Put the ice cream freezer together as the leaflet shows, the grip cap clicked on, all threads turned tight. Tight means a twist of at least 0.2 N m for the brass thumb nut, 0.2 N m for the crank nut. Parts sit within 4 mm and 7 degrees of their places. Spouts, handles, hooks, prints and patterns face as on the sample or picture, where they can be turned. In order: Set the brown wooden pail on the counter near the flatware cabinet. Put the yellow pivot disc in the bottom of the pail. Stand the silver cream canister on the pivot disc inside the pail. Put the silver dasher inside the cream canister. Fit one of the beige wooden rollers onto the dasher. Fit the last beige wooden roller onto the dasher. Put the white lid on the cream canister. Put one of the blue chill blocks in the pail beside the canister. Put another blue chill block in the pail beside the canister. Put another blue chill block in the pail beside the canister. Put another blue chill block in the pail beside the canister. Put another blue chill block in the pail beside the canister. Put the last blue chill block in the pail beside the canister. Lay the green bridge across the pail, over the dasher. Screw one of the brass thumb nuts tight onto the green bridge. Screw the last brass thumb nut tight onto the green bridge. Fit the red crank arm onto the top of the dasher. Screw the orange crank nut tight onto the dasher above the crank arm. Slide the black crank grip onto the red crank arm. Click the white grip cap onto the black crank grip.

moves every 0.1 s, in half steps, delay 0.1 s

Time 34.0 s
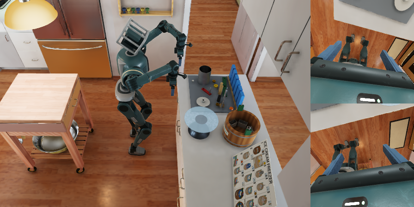C547 R531805568500600500502500400110e465759533 L549801648500600500500500400110e520760716

hold
R500494500 L500494500
R500482500e500482500 L500482500e500482500
R500464500e500464500 L500464500e500464500
R500452500e500454500 L500452500e500454500
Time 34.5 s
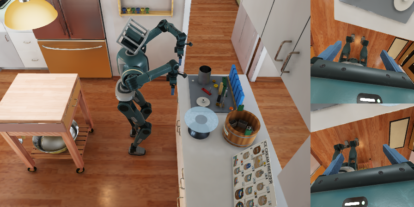C547 R531802568500600500502500400110e465758533 L549798648500600500500500400110e520759715

R500448500e499454502 L500448500e498454499
R500452500e499456502 L500452500e498456499
R500460500e500460500 L500460500e500460500
R500470500e501464498 L500470500e501462503
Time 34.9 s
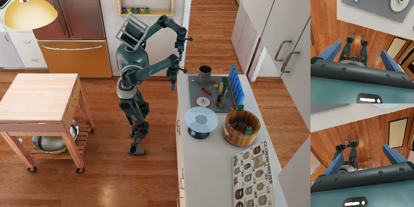C547 R531791568500600500502500400110e465748533 L549787648500600500500500400110e520749715

R500486500e500476496 L500484500e503474504
hold
hold
hold
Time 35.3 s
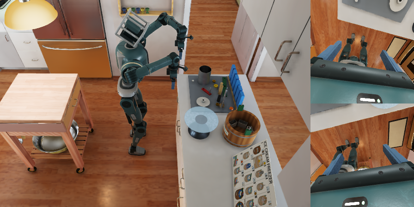C547 R531789568500600500502500400110e465743533 L549784648500600500500500400110e520743716

hold
hold
R500498500 L500500500
R498498495501502498500
R498496487501504498500
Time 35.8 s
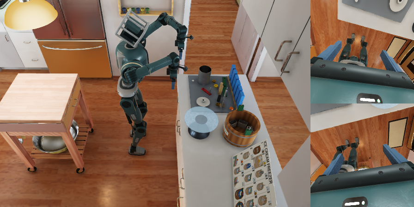C547 R531788568500600500501500400110e465743533 L549784648500600500500500400110e520743716

R494496481500508496500
R493496476500510496500e477510492
R491496470501512494500e473512490
R491496466502514492500e471520486
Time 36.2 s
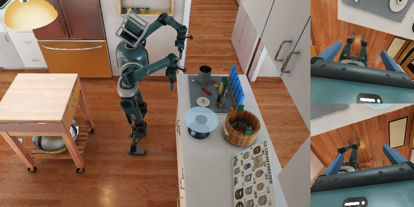C547 R530788563503600501495501400110e462745531 L549784648500600500500500400110e520744716

R489498462504514493500e470526484
R487500461504516493500e469532481
R488502459505518491500e470536479
R489506462505518491500e470542479
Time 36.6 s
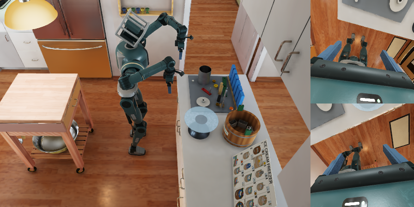C547 R528787555510600503484504401110e456751528 L549784648500600500500500400110e520744716

R491508463507516492500e475546479
R491512466507514492500
R496514470507514490500
R499516477507514490500e489554483
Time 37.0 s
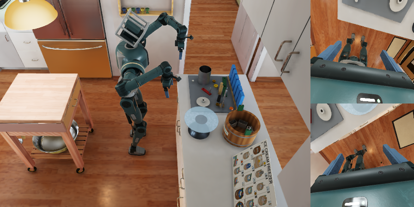C547 R526789547517598507473511404110e450761523 L549784648500600500500500400110e520743716

R502518483507512492500e501560482
R507518490507508495500e507558483
R514516496507506492500e514552487
R518514501504506493500e520550488
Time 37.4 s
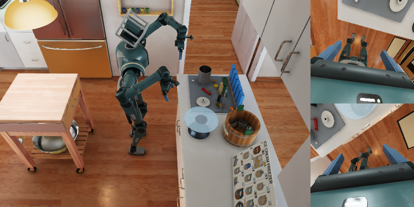C547 R527793544523597511466519408110e450773519 L549784648500600500500500400110e520744716

R521512507504504493500e530544491
R526508512501502494500e536540492
R528502515499500493500e538532493
R528498520499500493500e540524497
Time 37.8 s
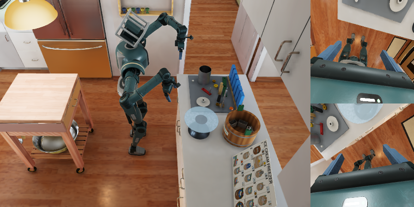C547 R532795546529595512465522409110e455783517 L549784648500600500500500400110e520744716

R529492522497498494500e543518501
R529490522495498493500e546514503
R526486523493498492500e541508504
R524484522493500492500e535498503 Le500498500
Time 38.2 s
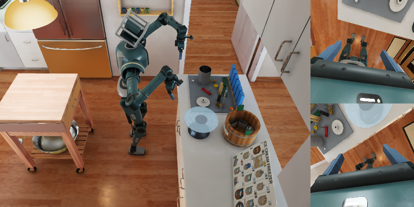C547 R538794550534594510467522408110e465787517 L549784648500600500500500400110e520743716

R523482521492500493500e531494506
R520480518492500493500e530494507
R518482517492498493500e528492506
R515484515492500493500e522492505
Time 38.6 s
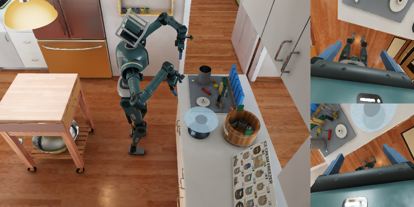C547 R542790555538592505468518407110e472786518 L549785648500600500500500400110e520743716

R511486513494500494500e516490504
R507488508496500495500e510492503
R506490506e508494502
R503494504498500499500e506498501
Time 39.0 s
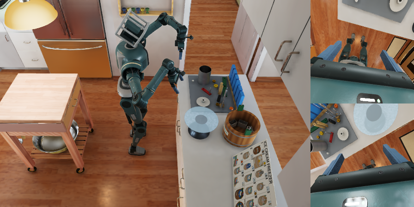C547 R544787557542591501469515406110e476784519 L549784648500600500500500400110e520743716

Re502498501
hold
hold
hold
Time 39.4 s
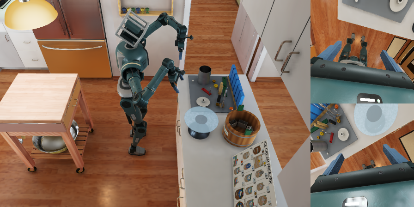C547 R545786557542591500469515406110e477784519 L549784648500600500500500400110e520744716

hold
B501499499
B502496497
B503492494
B505489492
B507486489
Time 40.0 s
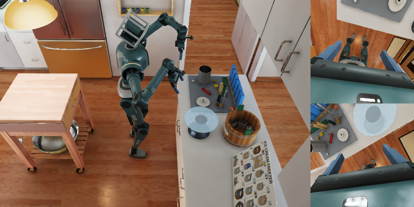C547 R544786555542591500468514406110e476784517 L550784645500600500499500400110e521743713

B509483487
B510479485
B511476482
B512474480
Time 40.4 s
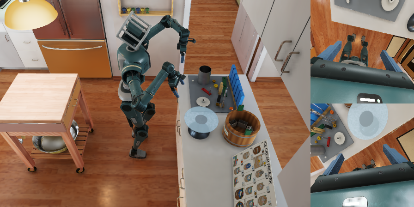C547 R544786544542591498465514407110e475784509 L553784634500600500496500400110e527743703

B514472478
R502500501 B515469477
B516467475
B516465473
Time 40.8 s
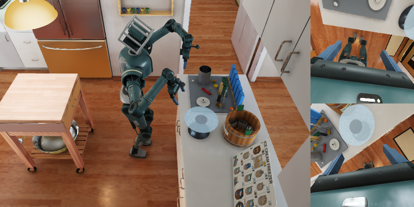C547 R543786526542591496459514410110e471784495 L558784615500600500489500401110e536743686

B517464472
B518462472
B518461471
B518461470
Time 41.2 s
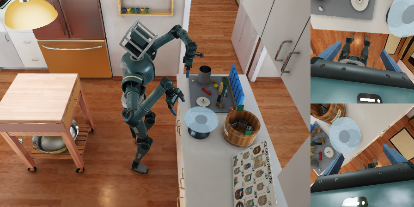C547 R539786502541591492452515414110e466784478 L561784590500600500481500402110e546743662

B519460470
B519460470
B519460470
B518461470
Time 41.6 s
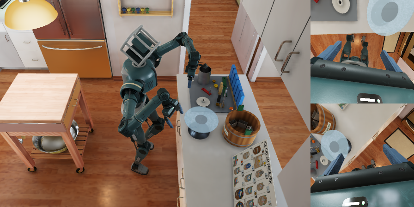C547 R533786477541591488444515418110e458784460 L563784563500600500472500404110e554743636

B518462471
B517463472
B517463473
B516465474
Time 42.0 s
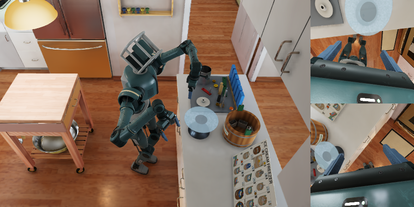C547 R525786453539591485437515424110e448784443 L562784536500600500464500407110e560743610

B516467475
B514470477
B513472479
B512475481
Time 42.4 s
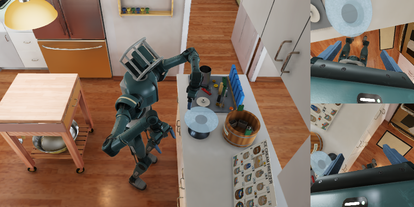C547 R517787433538591482432515429110e439784429 L560784513500600500457500410110e563743587

B511478483
B509481485
B508483487
B507487490
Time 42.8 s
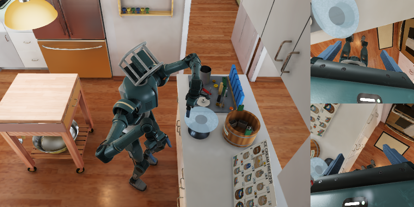C547 R510787420537591480428515432110e432784419 L557784497500600500452500412110e564743571

B505490493
B503493495
hold
hold
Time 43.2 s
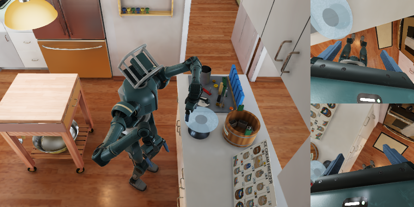C547 R506787414537591479426515434110e429784415 L556784490500600500450500413110e564743563

hold
hold
hold
L511502504500506500500
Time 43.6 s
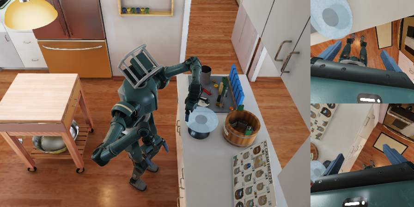C547 R506786414537591479426515434110e429784415 L556784490500600500450500413110e564743563

L530508512500512500500
L554522522500520500500
L571536529500528500500
L582546533500534500500
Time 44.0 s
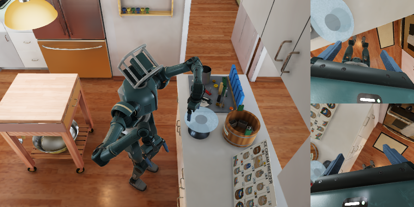C547 R506786414537591479426515434110e429784415 L562786492500600500443500418110e567746566

L584550534500536500460
L586554535500536500460e529536534
L586554535501534498460
L586554535501534498460
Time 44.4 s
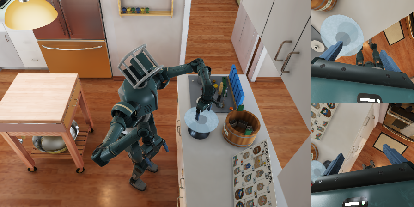C547 R506787414537591479426515434110e428784415 L580797499499600500424499435100e575755574

L584554534500536500460
L584554534500536500464
L584556534501536498500
L582556533501534498500e512532511
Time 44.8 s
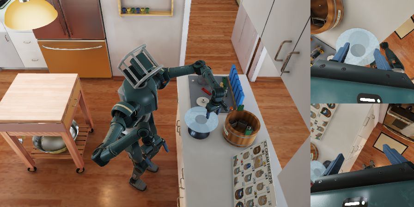C547 R506786414537591479426515434110e429784415 L598809507499600500410499457064e580764579

L582556533500534500500e510528507
L582556533500534500500e510534503
L580558532500534500500
L574560531501532498500
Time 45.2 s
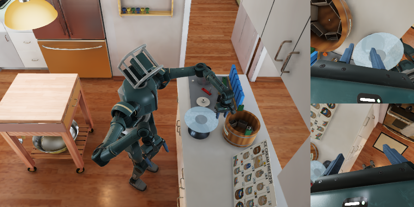C547 R506786414537591479426515434110e429784415 L616821514499600500402499481046e582771581

L567558527501528498500
L547546519500520500500
L527534510500512500500
L510518503
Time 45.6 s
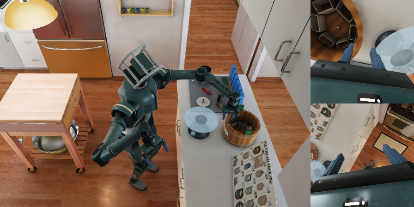C547 R506786414537591479426515434110e429784415 L630833520499600500400499501046e584779578

hold
L500498500
hold
hold
hold
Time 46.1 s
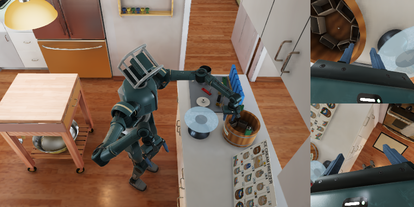C547 R506787414537591479426515434110e429784415 L631835520500600500400500503046e584780578

L502510496498500499500
L503524495
L502546496
L501562498
L500570500e501526498
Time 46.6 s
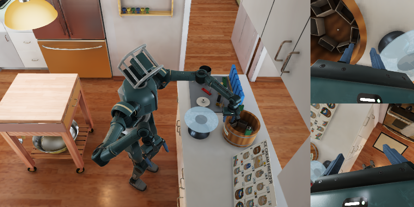C547 R506786414537591479426515434110e429784415 L632840519500600500400500503046e584783577

L500568500498502499500
L500552500
L500534500500500500500
L500514500
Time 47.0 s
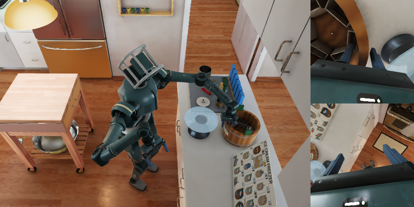C547 R506786414537591479426515434110e428784415 L632854519500600499400500504046e584789577

L500504500
hold
L500500500500500500460
hold
hold
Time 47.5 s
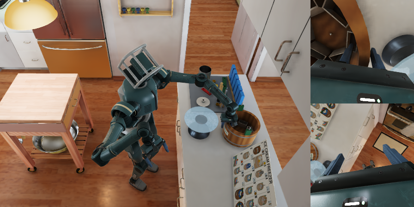C547 R506786414537591479426515434110e428784415 L632856519500600499400500504046e584790577

hold
hold
hold
hold
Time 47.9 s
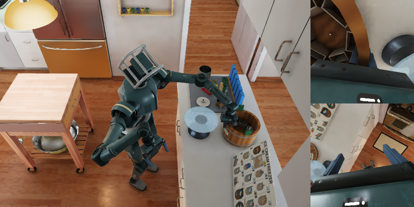C547 R506786414537591479426515434110e428784415 L632856519500600499400500504016e584790577

hold
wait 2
L502488501
L502474501
L503450499
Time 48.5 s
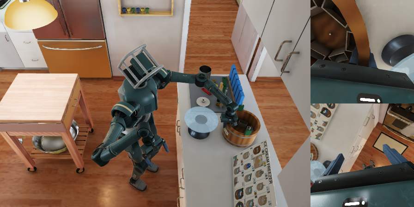C547 R507787414536591479426515434110e428784415 L632856519500600499400500504016e584790577

L500432496
L503434495
L510442494
L513442498
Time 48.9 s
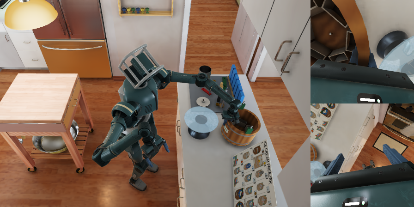C547 R507787414536591479426514434110e429784415 L630847519491600500401491504016e584788575

hold
hold
hold
hold
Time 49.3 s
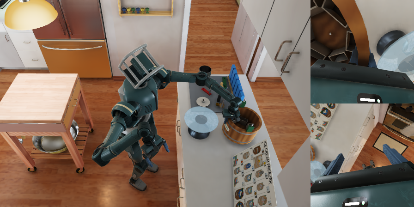C547 R507787414536591479426514434110e428784415 L631844519492600499400492504016e584786576

L508478498499500477500
L508472498499500472500
L508460498499500472500
L508452498
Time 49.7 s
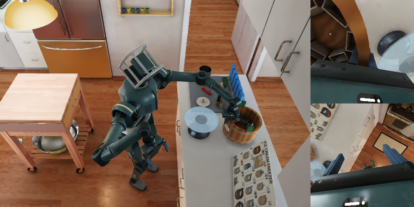C547 R507787414536591479426514434110e428784415 L631843519496600499400496504016e584785577

L508450498498500478500e498476499
Re500502500 L506456497e497480496
Le499484502
Re493488501 Le503482504
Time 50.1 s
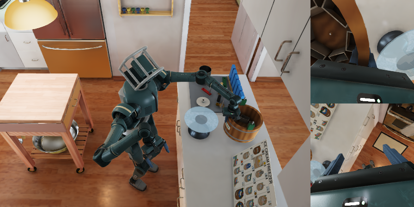C547 R507788414536591479426514434110e429785415 L631839519497600499400497504016e584783577

Le506480506
L507474499499498477500e508478507
Re498498492 L507476499e508480507
Re498498492 Le506482506
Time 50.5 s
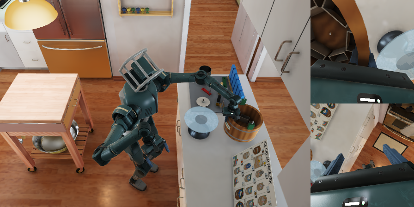C547 R507787414536591479426514434110e429784416 L631839519498600500400498504016e583783577

Re499498493 Le507482504
Re499498493 L505478498498500478500e507482504
Le507482504
Re497498494 Le507482504
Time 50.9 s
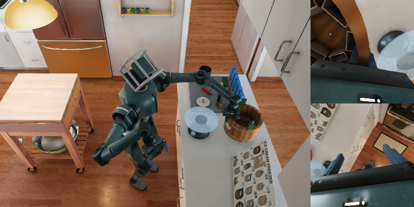C547 R507786414536591479426514434110e429784416 L631838519499600500400499504016e583783577

Re497494494 L504476500e507484504
Re498492492 Le509480505
Re498498492 Le509480505
Re498498492 Le509482505
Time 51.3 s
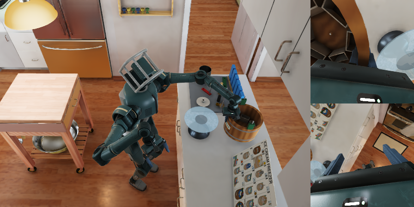C547 R507787414536591479426514434110e429784416 L631838519499600499400499504016e583783577

hold
hold
B500501499
B500502495
